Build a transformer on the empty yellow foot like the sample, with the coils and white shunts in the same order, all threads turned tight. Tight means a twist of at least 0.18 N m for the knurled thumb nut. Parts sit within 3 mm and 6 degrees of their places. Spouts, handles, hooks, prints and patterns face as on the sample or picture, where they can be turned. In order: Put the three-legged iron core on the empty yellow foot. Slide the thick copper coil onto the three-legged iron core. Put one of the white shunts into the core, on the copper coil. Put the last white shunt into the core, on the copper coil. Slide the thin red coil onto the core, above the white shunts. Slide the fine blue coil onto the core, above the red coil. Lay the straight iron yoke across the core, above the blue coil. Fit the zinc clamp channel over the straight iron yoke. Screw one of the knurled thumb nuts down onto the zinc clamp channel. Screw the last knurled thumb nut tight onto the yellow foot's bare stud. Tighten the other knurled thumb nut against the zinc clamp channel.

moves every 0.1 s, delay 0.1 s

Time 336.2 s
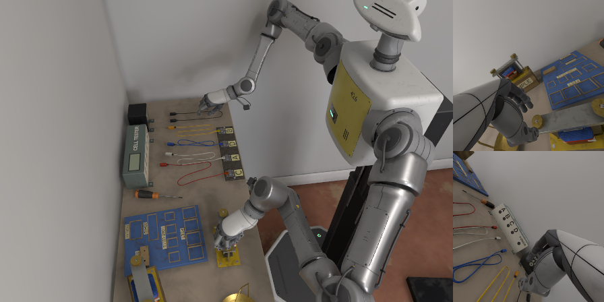C545 R476746551449584517419459458022t514524634i517577635m507547580r489543571e561652601 L502743387495600498589505546039t514477634i525422635m507422635r489456572e566694320

L501504499
L501508499
L502511499
L502511499e501502501
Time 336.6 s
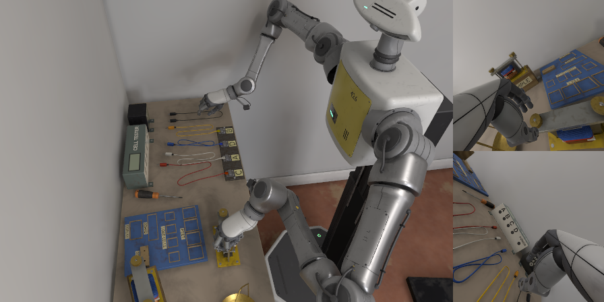C545 R476746551449584517419459458022t514524634i517577635m507547580r489543571e561652601 L502746387495600498589505546039t514477634i525422635m507422635r489456572e567696321

L501509499e500501501
L500507499e500501501
L501505500
L502503499
